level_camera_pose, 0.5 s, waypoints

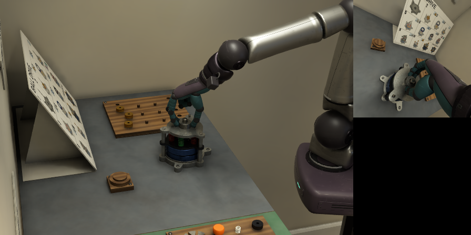R 42 745 1345, -1 100 0, -96 -1 27, 30, tips 15 23 124, 24 68 125, 7 68 125, -10 43 56, -22 42 51. Base. Camera 844, 1 48 88, 100 -3 0
R510686586499600500404499527030t500500500i500500500m500500500r500500500l500500500 B500500500

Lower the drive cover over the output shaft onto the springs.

R511686586500600501404499527050t500490500i499511500m500509500r500497508l501497507
